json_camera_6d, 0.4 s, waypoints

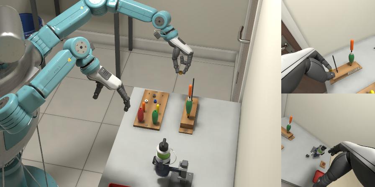R -98 25 1559, -1 75 66, 91 27 -30, 96, tips 15 -12 123, 21 106 124, 4 106 125. L 166 -95 1928, -10 95 29, -98 -14 14, 2, tips 16 -34 125, 16 -59 125, 6 -44 67. Camera 1374, 1 -75 -66
{"right": {"position": [-0.098, 0.025, 1.559], "rotation": [0.404, -0.601, 0.690, 0.915, 0.272, -0.299], "gripper": 0.096, "thumb": [0.015, -0.012, 0.123], "index": [0.021, 0.106, 0.124], "middle": [0.004, 0.106, 0.125]}, "left": {"position": [0.166, -0.095, 1.928], "rotation": [-0.177, 0.266, -0.948, -0.979, -0.143, 0.142], "gripper": 0.002, "thumb": [0.016, -0.034, 0.125], "index": [0.016, -0.059, 0.125], "middle": [0.006, -0.044, 0.067]}}

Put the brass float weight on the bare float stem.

{"right": {"position": [-0.098, 0.025, 1.559], "rotation": [0.403, -0.602, 0.689, 0.915, 0.272, -0.298], "gripper": 0.096, "thumb": [0.015, -0.012, 0.123], "index": [0.021, 0.106, 0.124], "middle": [0.004, 0.106, 0.125]}, "left": {"position": [0.215, -0.095, 1.897], "rotation": [-0.056, 0.279, -0.959, -0.998, -0.050, 0.044], "gripper": 0.000, "thumb": [0.017, -0.040, 0.123], "index": [0.017, -0.053, 0.123], "middle": [0.006, -0.044, 0.067]}}
